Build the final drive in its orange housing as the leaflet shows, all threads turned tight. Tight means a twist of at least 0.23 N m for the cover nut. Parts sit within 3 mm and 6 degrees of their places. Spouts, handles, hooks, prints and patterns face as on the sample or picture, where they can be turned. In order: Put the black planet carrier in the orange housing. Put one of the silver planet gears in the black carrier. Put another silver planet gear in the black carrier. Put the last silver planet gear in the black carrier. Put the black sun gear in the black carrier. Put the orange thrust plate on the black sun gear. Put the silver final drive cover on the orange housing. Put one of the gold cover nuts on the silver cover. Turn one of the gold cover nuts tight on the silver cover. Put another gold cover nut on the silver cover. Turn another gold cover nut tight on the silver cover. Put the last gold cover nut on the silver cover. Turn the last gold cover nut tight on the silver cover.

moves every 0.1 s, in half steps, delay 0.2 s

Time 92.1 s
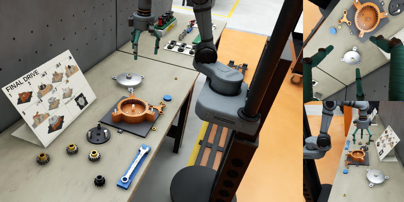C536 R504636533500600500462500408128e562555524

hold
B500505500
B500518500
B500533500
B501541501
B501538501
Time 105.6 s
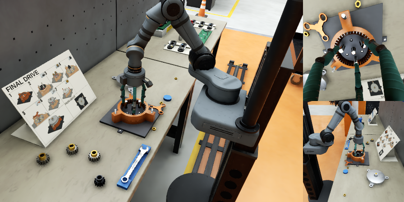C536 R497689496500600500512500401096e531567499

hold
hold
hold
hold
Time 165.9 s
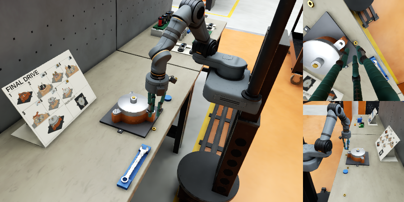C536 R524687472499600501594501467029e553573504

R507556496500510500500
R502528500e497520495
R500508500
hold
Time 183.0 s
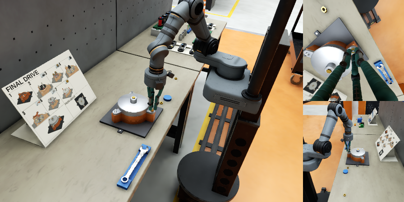C536 R521683486500600500600500494014e552569515

R500500500500382500500
R500502500500388500500
R500508500500430500500e498512500
R500514500502484500500
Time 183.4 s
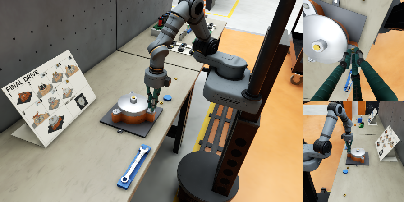C536 R521683486500600500567500574014e552569515

R500512502500548500500
R500510502500596500500
R500510500500616500500
R502510500500620498500
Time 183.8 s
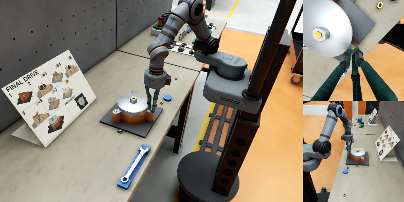C536 R521684486500600500571501571014e552570515

R502510500500620498500
R502510500500622498500
R502510500500622498500
R502510500500620498500
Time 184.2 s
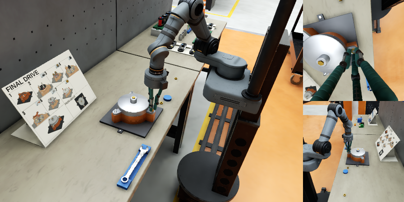C536 R521684486499600500599501490014e553570515

R502510498500620498500
R502510498500622498500
R502510498500622498500
R502510498498620500500
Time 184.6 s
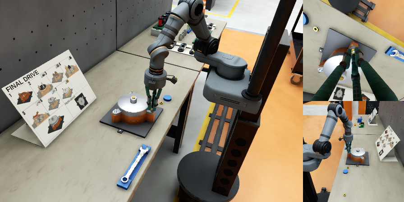C536 R521684486500600500554500416014e552570515

R502510498498620500500e500510502
R502510498500620498500e501512504
R499510496500620498500
R499510496500622500500
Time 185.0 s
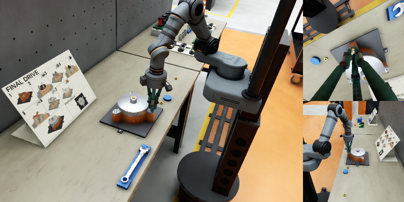C536 R521684486500600500468500405014e553571515

R500510498500620500500
R500510498498620500500
R500510498498622500500
R500510498500620500500
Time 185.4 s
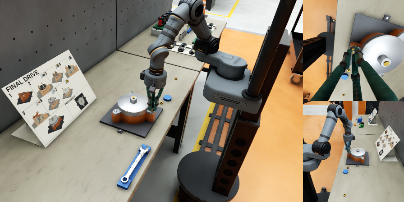C536 R521684486500600500406500466014e553571516

R500510498500620498500
R500510498500612498500
R498510498500572500500
hold
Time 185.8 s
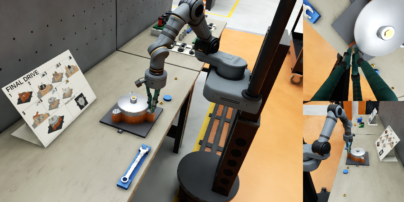C536 R521684486500600500414500551013e553571516

hold
hold
R500502498500502500503
R500496498500494500500
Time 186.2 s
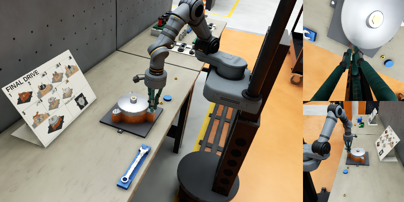C536 R521684486500600500426500568013e553571516

R500494500500452500500
R500496502500406500500
R500498500500386500500
R498500500500382500500
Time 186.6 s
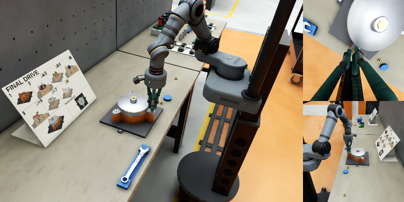C536 R521683486500600500407500538014e553571516

R500500500500382500500
R500500500500382500497
R500500500500382500500
R500500500500382500500
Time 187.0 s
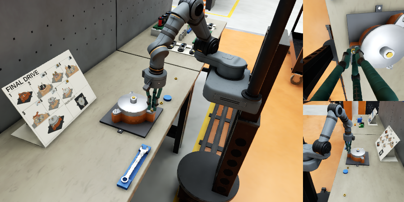C536 R521683486500600500413500451017e553570515

R500500500500382500500
R500500500500382500500
R500502500500382500500
R500502500500380500500e500504502
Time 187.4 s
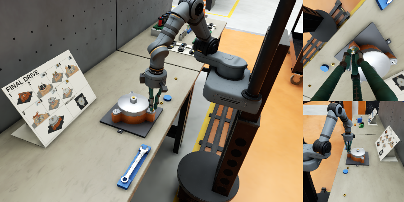C536 R521683486500600500483500401013e553569515

R500500500500382500500
R500500500500382500500
R500500500500382500500
R498500500500382500500
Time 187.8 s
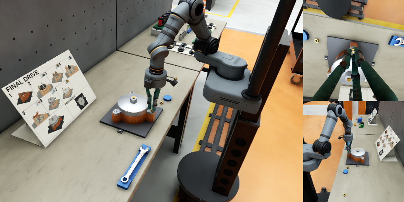C536 R521683486500600500567500426013e553570515

R498500500500382500500
R500500500500382500500
R502500500500382500500
R502500500500382502500
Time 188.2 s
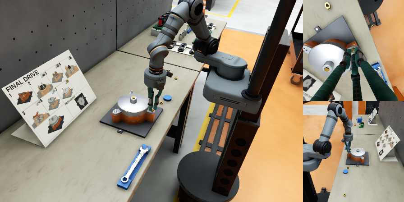C536 R521683486500600500600500506013e553569515

R500500500500380502500
R500502500500388500500
R498510500500432500500
R500516500500484500500
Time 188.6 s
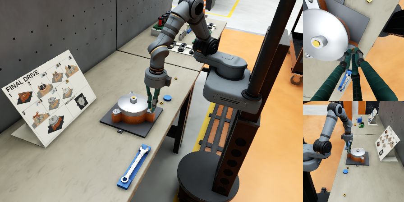C536 R521683486500600500560500580014e553569515

R500510500502546500500
R500510500502596500500
R500510500500616498500e498510502
R500510500500620498500e499514504
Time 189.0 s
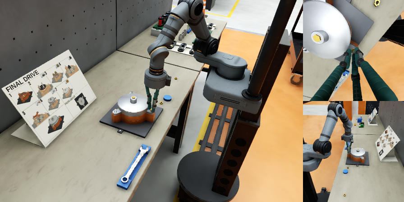C536 R521684486500600500578500563014e552569514

R500510500500622500500e500508500
R502510500500622500500
R502510500500620498500
R502510498500620498500
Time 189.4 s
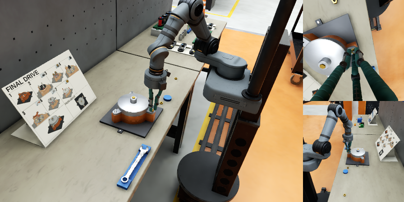C536 R521684486499600500598501479013e553570515

R502510498500622498500
R502510498500620500500
R500510498500620500500
R500510498498620500500
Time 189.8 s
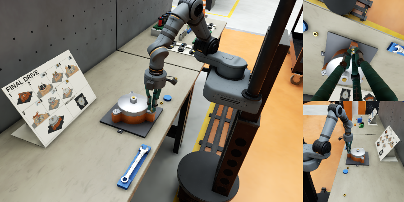C536 R521684486500600500544500410013e552570515

R500510498498620500500
R500510498500622498500
R500510498500620498500
R500510498500620500500e503512504
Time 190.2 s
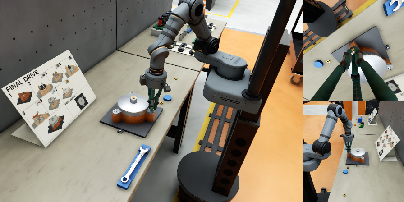C536 R521684486500600500458500409013e552570515

R500510498500620500500e503510504
R500510498498622500500
R500510498500620500500
R500510498500620500500
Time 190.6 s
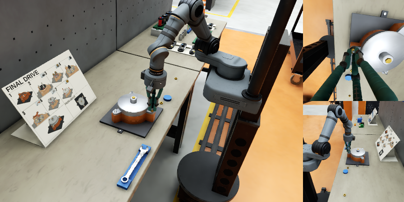C536 R521684486500600500403500477013e553571516

R500510498500620500500
R500510498500612498500
R500510498500570498500
R500510498500528500500
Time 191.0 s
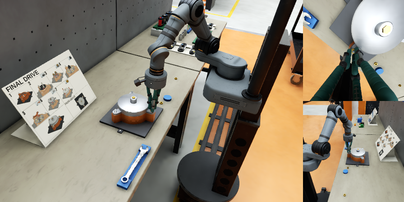C536 R521684486500600500419500559013e553572516

hold
hold
R500502500500500500503
R500496500500492500500
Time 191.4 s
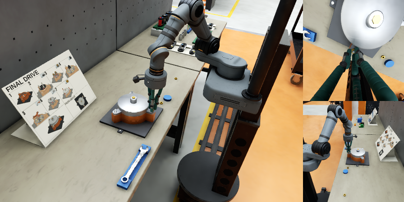C536 R521684486500600500427500568013e553572516

R500494500500452500500
R500496500500406500497
R500498500500386500500
R500500498500382500500
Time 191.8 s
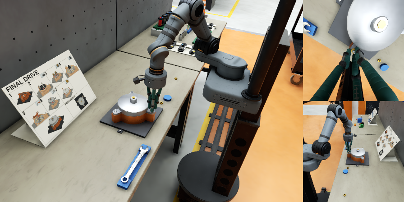C536 R521684486500600500407500537015e553571516

R500500500500382500500
R500500500500382500500
R500500500500380500500
R500500500500382500500
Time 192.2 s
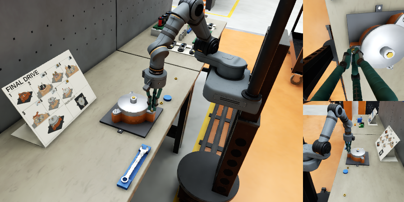C536 R521684486500600500413500451014e553570515

R498500500500382500500
R498500500500382500500
R500500500500382500500
R500500500500382500500
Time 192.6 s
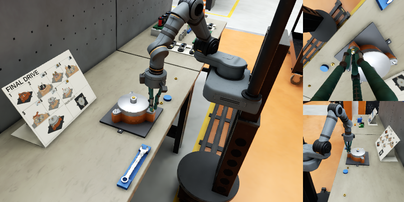C536 R521684486500600500484500401014e553570515

R500502500500382500500
R500502500500382500500e503502504
R500500500500382500500
R500500500500382500500
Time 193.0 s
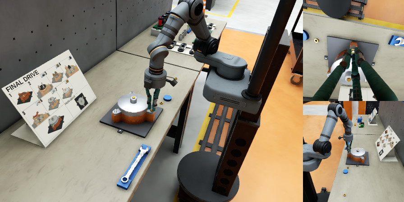C536 R521684486500600500567500426014e553570515

R500500500500382500500
R500500500500382500500
R500500500500382500500
R500500500500382502500
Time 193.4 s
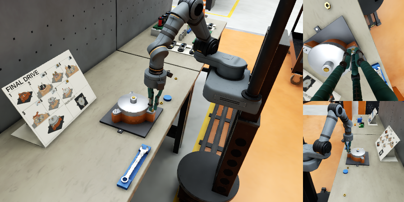C536 R521684486500600500600500506014e553570515

R500500500500382502500
R502502500500390500500
R500510500500430500500
R500514500500484500500
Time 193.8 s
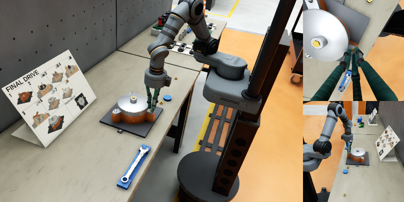C536 R521684486500600500560500580014e553569515

R500510500500546500500
R500510500500596500500
R500510500502618498500
R500510500500622498500e498510500
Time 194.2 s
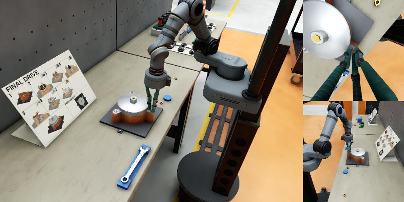C536 R521684486499600500578501563014e552570514

R500510500500620498500e501510506
R500510500500620498500
R500510500500620498500
R500510500500622500500
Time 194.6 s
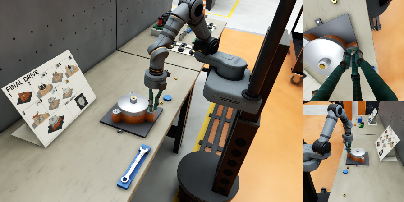C536 R521685486500600500598500479014e552571515

R502510500500622500500
R502510500500620498500
R502510498500620498500
R502510498500622500500
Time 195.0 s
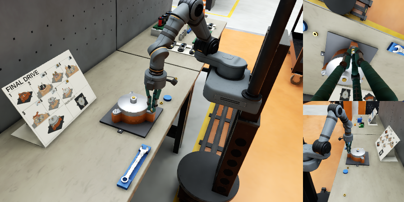C536 R521685486500600500545500411014e552571515

R502510498500620500500
R500510498498620498500
R500510498498622498500
R500510498500622500500
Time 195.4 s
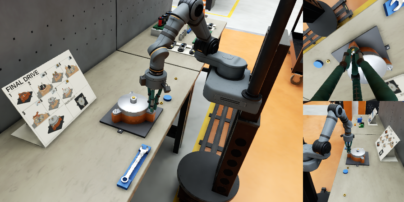C536 R521685486500600500458500409014e552571515

R500510498500620500500e502508502
R500510498500620500500e502510502
R500510498500622498500e498510500
R500510498500620498500
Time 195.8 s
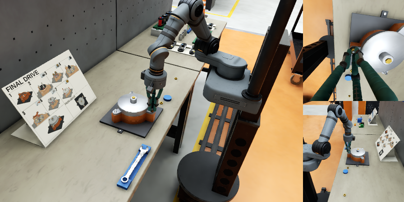C536 R521685486499600500403499476014e553571515

R500510498500620500500
R500510498500612500500
R500510498500572500500
R500510498500528500500
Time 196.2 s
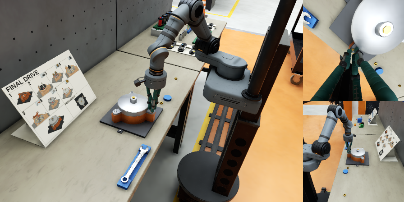C536 R521685486500600500419500559014e553572516

hold
hold
R500502498500500500503
R500496498500492500500
R500494498500452500500
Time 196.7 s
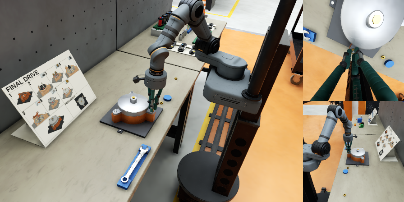C536 R521685486500600500427500568014e553572516

R500496500500408500500
R500498500500388500500
R500500500500384500500
R500500500500382500500
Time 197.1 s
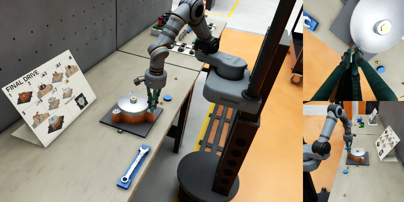C536 R521684486500600500404500527014e553571516

R500500500500382500497
R500500500500382500500
R500500500500382500500
R500500500500382500500
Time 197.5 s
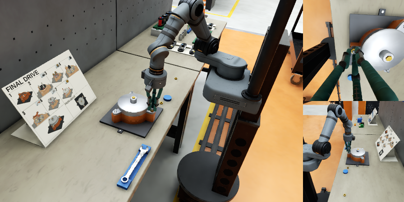C536 R521684486500600500418500442014e553570515

R500500500500382500500
R498500500500382500500
R498500500500382500500
R500502500500382500500
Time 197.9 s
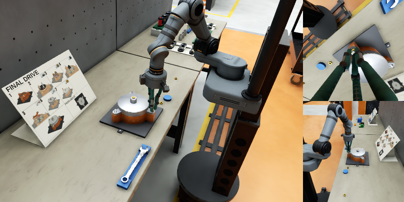C536 R521684486500600500494500400013e553570515

R500502500500384500500
R500500500500384500500
R500500500500382500500
R502500500500382502500
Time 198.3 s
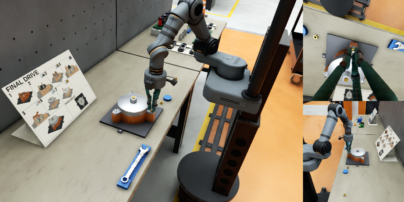C536 R521684486500600500573500432013e552570515

R500500500500382502500e502506502
R500500500500382500500
R500502502500392500500
R500508500500432500500
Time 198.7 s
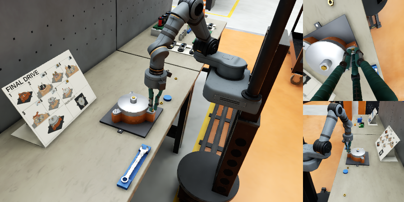C536 R521684485500600500599500515014e553570515

R500514500500484500500
R500512500500546500500
R500510500500594500500
R500510500502616498500
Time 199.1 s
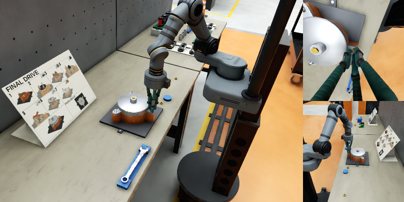C536 R521685486500600500588501548013e552570515

R500510500500620498500
R500510500500620500500
R500510500500620500500
R500510500500620498500
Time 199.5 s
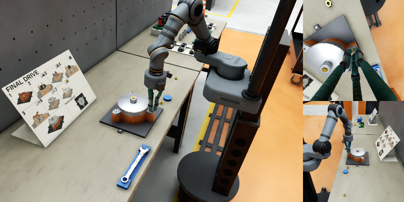C536 R521685486500600500594500466013e552570515

R500510500500620498500
R502510500500620498500e501510504
R502510500500620500500
R502510498500620500500
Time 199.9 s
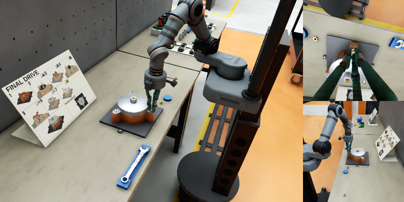C536 R521685486500600500533500406013e552571515

R502510498500620500500
R500510498498620498500
R500510498498620498500
R500510498500620500500
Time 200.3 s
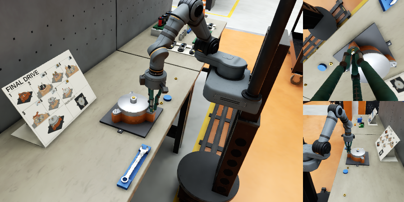C536 R521685486500600500447500415013e553571515

R500510498500622500500
R500510498500622500500
R500510498500620498500
R500510498500618498500
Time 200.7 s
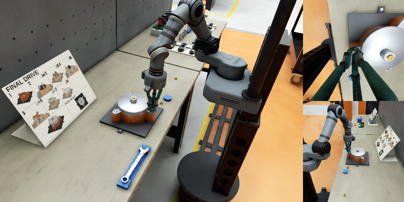C536 R521685486499600500401499489013e553571515

R500510498500612500503e505510505
R502502498500570500500e505508503
R502496500500526500500
R500494500
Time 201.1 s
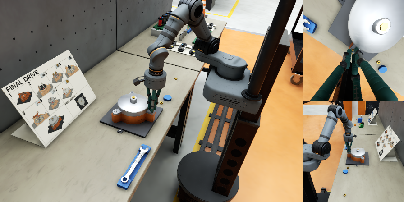C536 R521685486499600500423499564016e553572516

hold
hold
hold
hold
